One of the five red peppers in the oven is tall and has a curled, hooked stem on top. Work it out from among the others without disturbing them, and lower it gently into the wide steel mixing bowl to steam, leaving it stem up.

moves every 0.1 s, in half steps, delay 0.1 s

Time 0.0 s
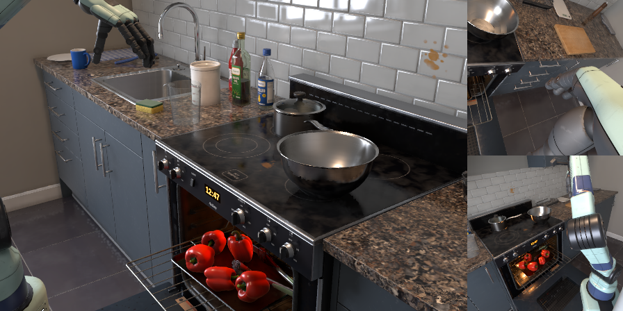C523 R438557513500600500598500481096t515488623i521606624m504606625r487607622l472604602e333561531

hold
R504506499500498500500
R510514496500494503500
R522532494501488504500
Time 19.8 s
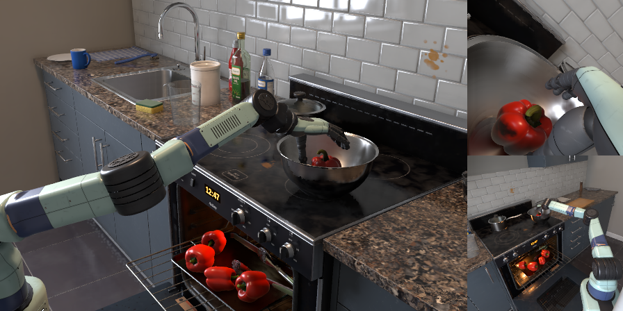C523 R552628556539592507587461531096t515489623i521605624m504605625r488606622l472604603e447608470

R437394476502500493500e465444454
R431400475503500495500e462448450
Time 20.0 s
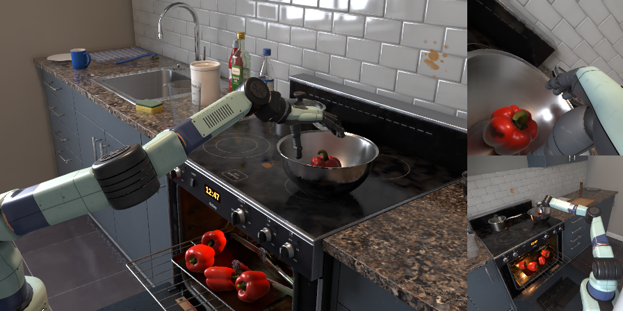C523 R547619555541591507586459531096t515489623i521605624m504605625r488606622l472604603e444603468

R425412472502500493500e457446447
R424422473502500493500e456450446
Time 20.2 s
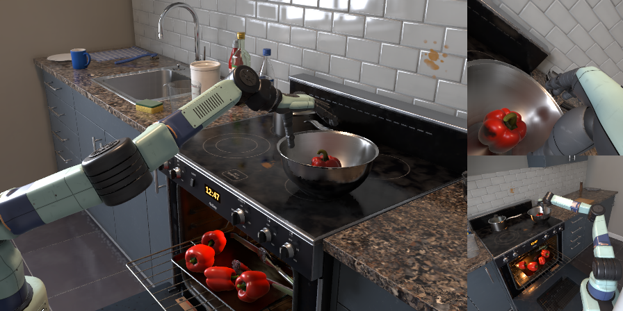C523 R543613553542590508585457530096t515489623i521605624m504605625r488606622l472604603e441599464

R427436473502500493500
R437450476503500495500
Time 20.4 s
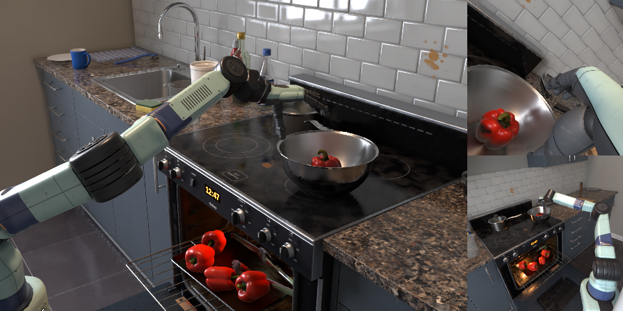C523 R536605551545589509584455530096t515489623i521605624m504605625r488606622l472604603e438594459

R449464481
R464476486
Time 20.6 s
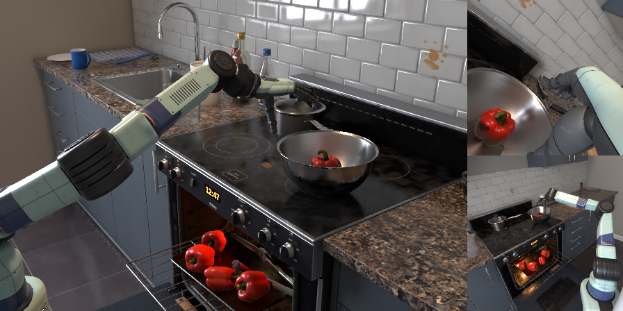C523 R530601549547588509583453530096t515489623i521605624m504605625r488606622l472604603e434591455

R478486493500500500500
hold
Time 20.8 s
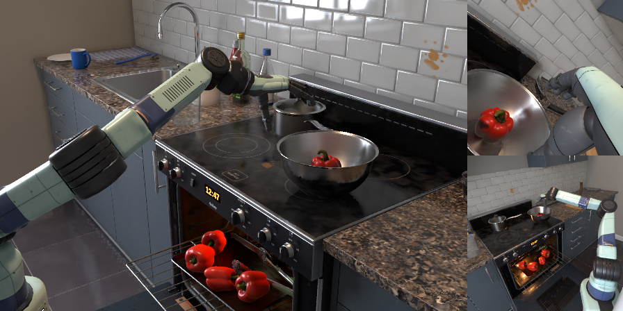C523 R528599548547588510583452529096t515489623i521605624m504605625r488606622l472604603e432589453

hold
hold
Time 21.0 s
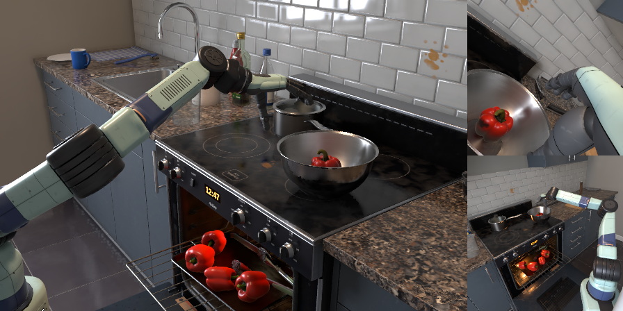C523 R527598547547588510583453530096t515489623i521605624m504605625r488606622l472604603e431588452

hold
hold
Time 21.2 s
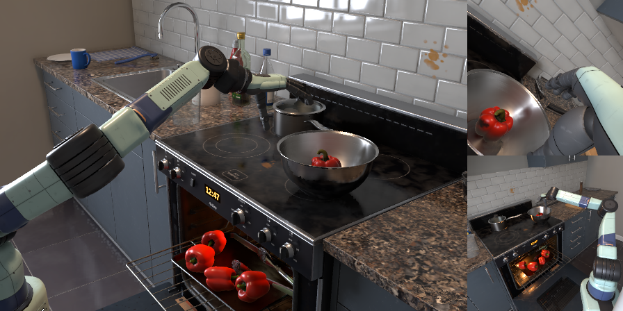C523 R527598547547588510583453529096t515489623i521605624m504605625r488606622l472604603e431588452

hold
hold
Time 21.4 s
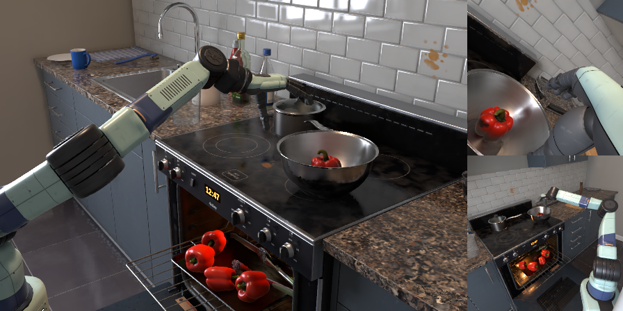C523 R527598547547588510583453529096t515489623i521605624m504605625r488606622l472604603e431588452

hold
hold
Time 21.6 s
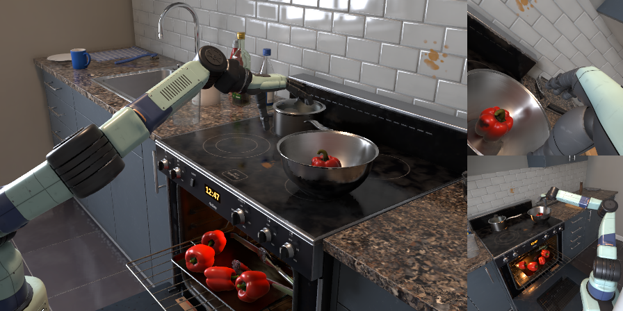C523 R527598547547588510583453529096t515489623i521605624m504605625r488606622l472604603e431588452

hold
hold
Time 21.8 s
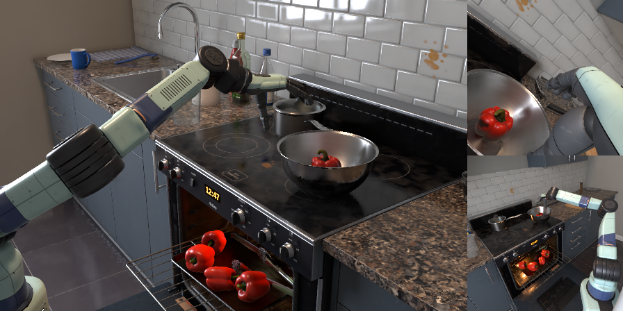C523 R527598547547588510583453529096t515489623i521605624m504605625r488606622l472604603e431588452

done
